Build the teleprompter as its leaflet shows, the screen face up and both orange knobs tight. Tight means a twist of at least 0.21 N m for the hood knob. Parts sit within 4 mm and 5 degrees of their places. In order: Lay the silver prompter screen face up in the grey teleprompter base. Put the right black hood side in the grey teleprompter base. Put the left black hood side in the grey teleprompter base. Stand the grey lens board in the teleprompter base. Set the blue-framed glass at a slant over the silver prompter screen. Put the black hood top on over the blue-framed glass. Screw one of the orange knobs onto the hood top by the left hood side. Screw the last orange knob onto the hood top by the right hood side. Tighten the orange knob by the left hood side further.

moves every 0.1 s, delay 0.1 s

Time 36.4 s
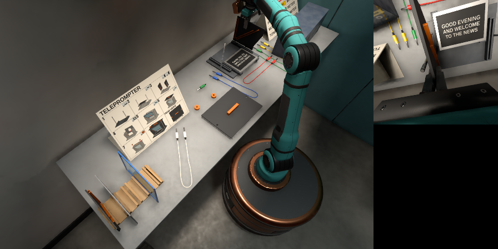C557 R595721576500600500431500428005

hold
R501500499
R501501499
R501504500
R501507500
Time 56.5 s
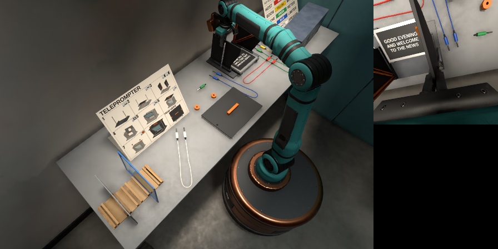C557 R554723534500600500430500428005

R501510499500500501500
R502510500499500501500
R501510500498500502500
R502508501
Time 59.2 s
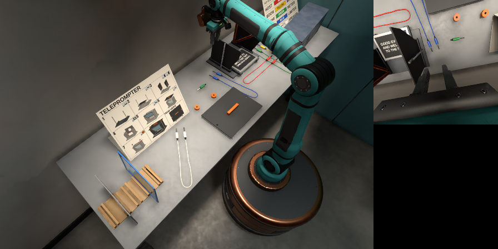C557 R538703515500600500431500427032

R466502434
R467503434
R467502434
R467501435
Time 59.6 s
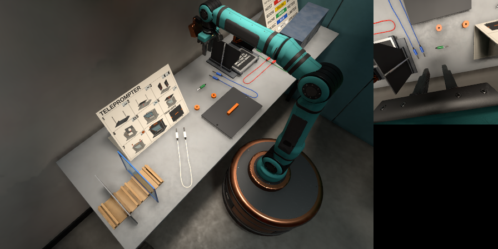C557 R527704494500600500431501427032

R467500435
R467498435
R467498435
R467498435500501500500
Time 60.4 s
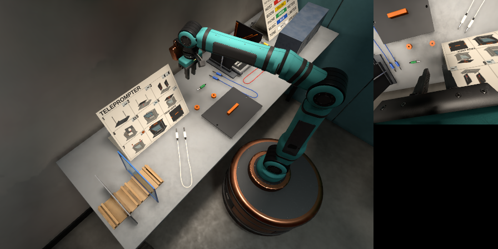C557 R504704452501600501431501428032

R467499435
R467500435
R468500435
R468501435
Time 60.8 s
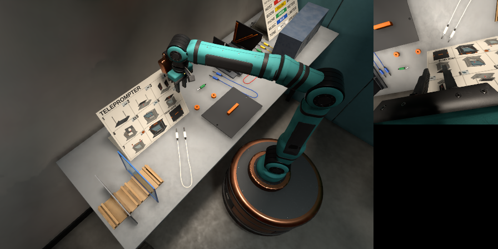C557 R493704430501600501431501428032

R467501435
R467501436
R467500436
R467500436
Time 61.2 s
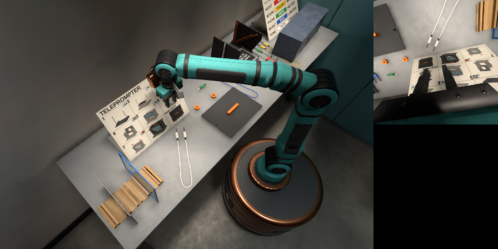C557 R482704409501600501431501428032

R467500436
R467500436
R467500436
R467500436
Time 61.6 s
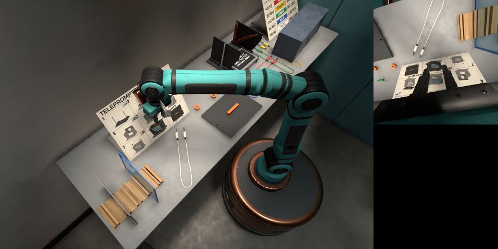C557 R471705388501600501431501428032

R467500436
R467501436
R467501436
R467502436
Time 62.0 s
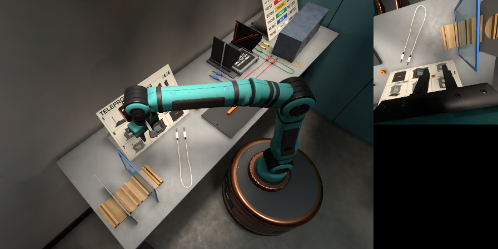C557 R459705367501600501431501428032

R468504437
R468506437
R469508437
R469511437
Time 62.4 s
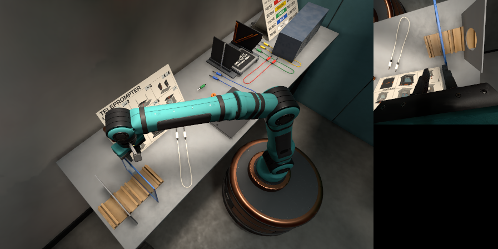C557 R448707346501600501431501428032

R469514437499500501500
R470517439
R472518441
R477518449
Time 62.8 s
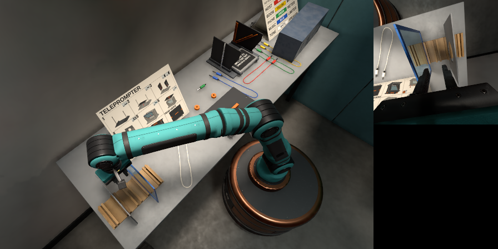C557 R437712325500600501431501428032

R482516459
R489510475
R495504488
hold
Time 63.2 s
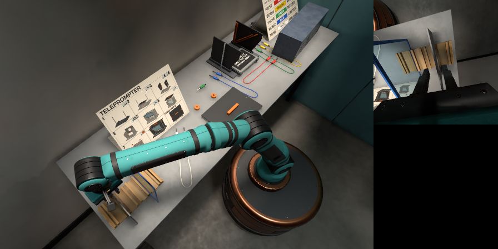C557 R431717312500600501431501428032

hold
R502498500
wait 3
R503498502
hold
hold
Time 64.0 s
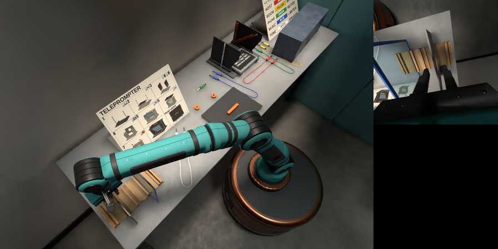C557 R431717312500600500431500428032

hold
hold
R501503500
R501509501
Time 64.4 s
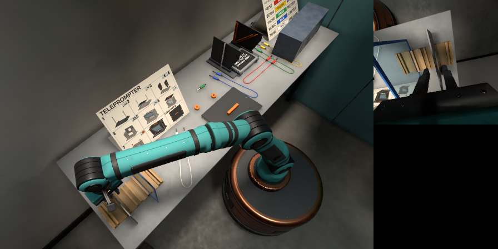C557 R431717312500600500431500428032

R501520501
R501530501
R502535501
R501535500
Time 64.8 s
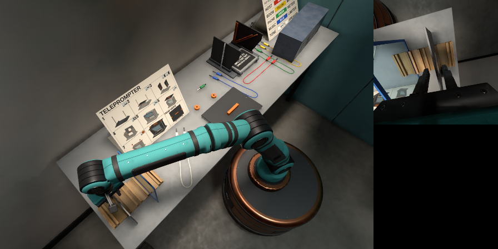C557 R431724313500600500431500428032

R501527500
R501518500
R501509500
hold
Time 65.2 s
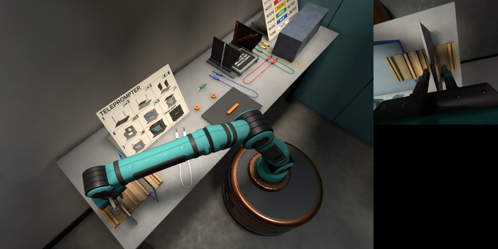C557 R431734312500600500431500428032

hold
R501498501500500500468
hold
hold
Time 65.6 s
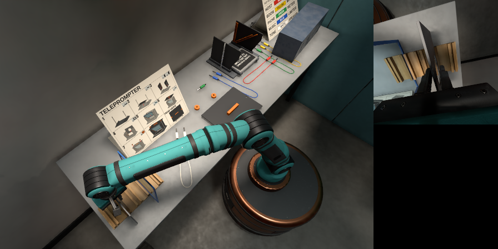C557 R431734313500600500431500428009

hold
R502498500
R502494500
R502490500
R501481500
R501476500
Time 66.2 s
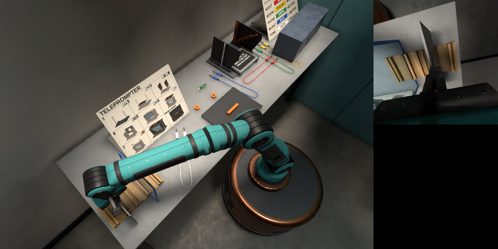C557 R431734313500600500431500428004

R501476500
R502480500
R502488501
hold
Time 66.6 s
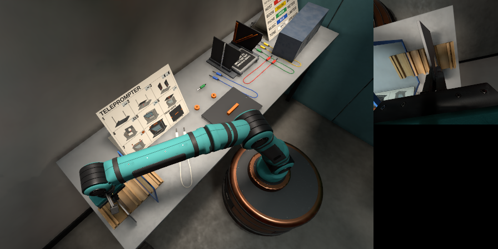C557 R431727312500600500431500428004

hold
hold
R503486506499501502500
R506472513499502503500
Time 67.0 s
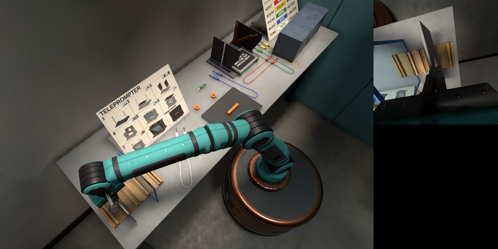C557 R431726313500600500431500428004

R509454521499504504500
R511443527499504505500
R512438530499505505500
R513435533498505505500
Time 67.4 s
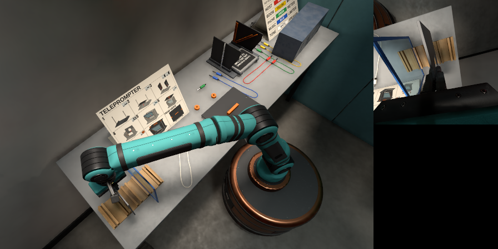C557 R434712319496600499428496431004

R516436535498505505500
R518438539498506505500
R523443543499506504500
R527449547499507503500
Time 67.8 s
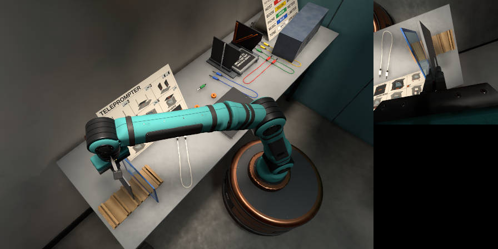C557 R438691331490599497424490436004

R532458552500507502500
R536467555500508502500
R540475558500508501500
R542482560500509500500
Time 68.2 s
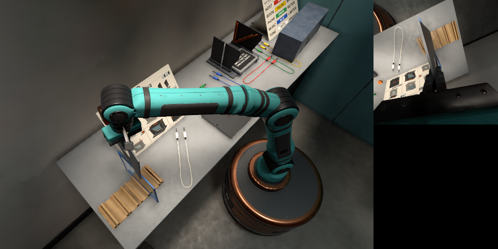C557 R449678348487599497419488442004

R543488560500509499500
R544492561500509498500
R545495560501508498500
R545496561501508498500
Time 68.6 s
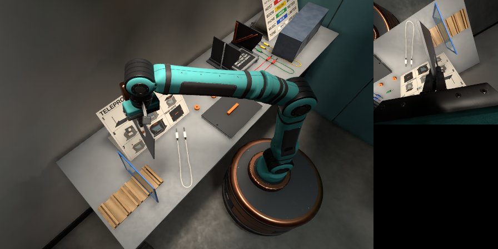C557 R462675368488599498413489451004

R545497560501508498500
R545498561500509498500
R545498561500509498500
R545498561501509498500
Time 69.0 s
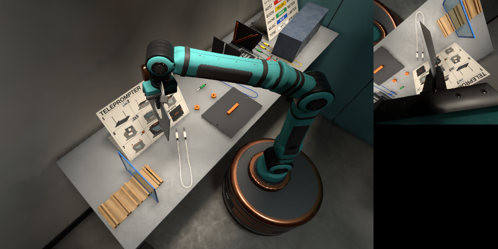C557 R477675388490600499409490460004

R544498561501508498500
R544499561501508498500
R544499562501508498500
R544499562501508498500
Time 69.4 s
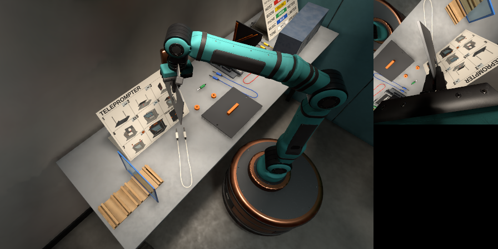C557 R491675407492600499405492469004

R543499563501508498500
R542499563501508498500
R541499563501508498500
R540499563501508498500
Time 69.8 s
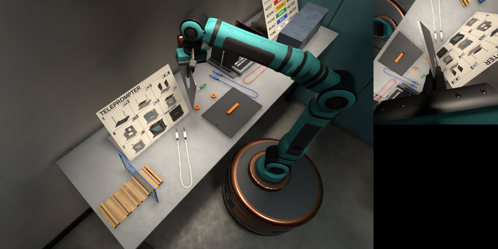C557 R505675428494600500403494478004

R540499563501508498500
R540499564501508498500
R540499564501508498500
R539499565501508498500
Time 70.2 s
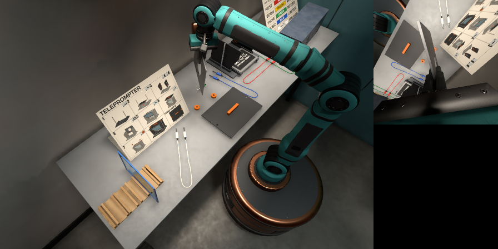C557 R518675449496600500401496487004

R539499565501508498500
R538499565501508498500
R538499565501508498500
R538499564501508498500
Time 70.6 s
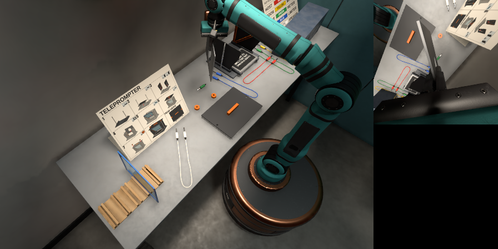C557 R531675470498600501400498496004

R539499564501508498500
R539500564501508498500
R538502565501508498500
R538503564501508499500
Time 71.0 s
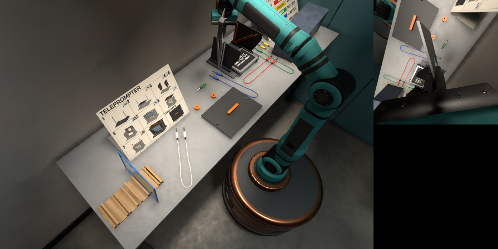C557 R544675491499600501400499505004

R538504564500508498500
R538505564500508498500
R537507564500508498500
R536509564500508499500
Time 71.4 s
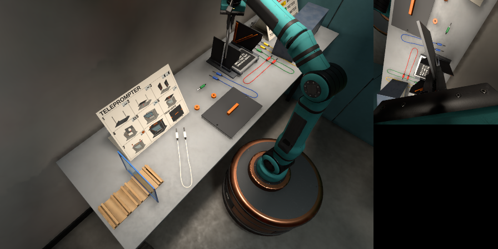C557 R556677512501600500401501514004

R533511565500508499500
R530511566500509499500
R523513566500509500500
R517512564501509501500
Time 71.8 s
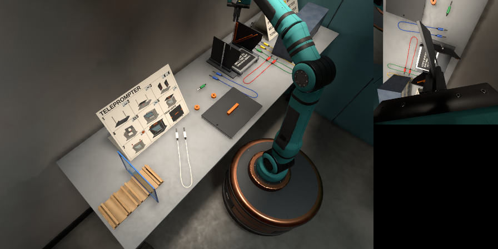C557 R567681533501600500403501524004

R511511554501508501500
R506508542501506501500
R502504525
hold
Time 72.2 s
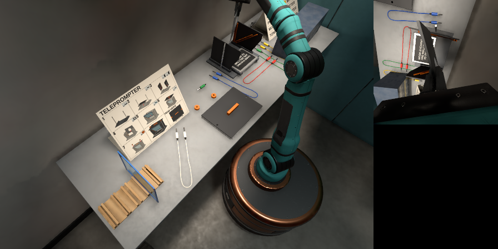C557 R571685551500600500405500532004

hold
hold
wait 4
R499499497
hold
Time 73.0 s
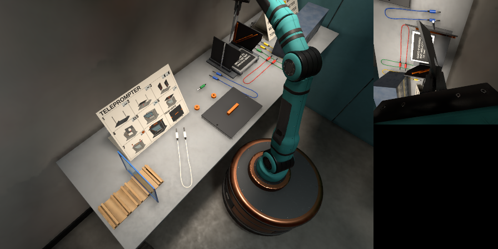C557 R571685553500600500406500533004

hold
hold
hold
R501503499
R501508500500501500500
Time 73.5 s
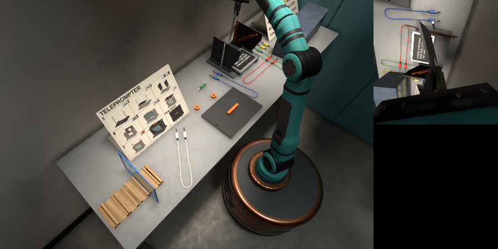C557 R571685553500600500406500533004

R500511501
R499510502500503500500
R495506503500506500500
R492502506501511500500
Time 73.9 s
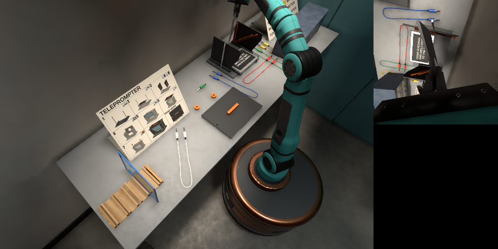C557 R571689553500600500406500534004

R488499508501514500500
R487499509500515500500
R486499510500516500500
R486499510500516500500
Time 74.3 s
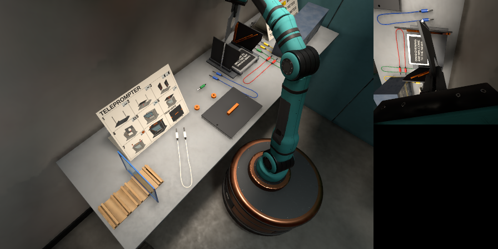C557 R567690556500600500412500547004

R486498511500516500500
R487497510500515500500
R489498509500513500500
R491498507500511500500
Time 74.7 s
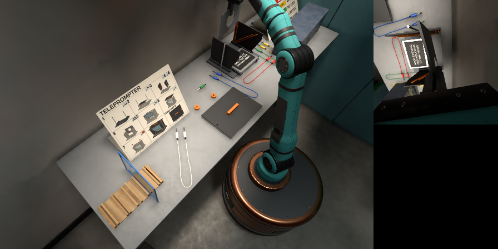C557 R563690560500600500422500562004

R495498503
hold
hold
hold
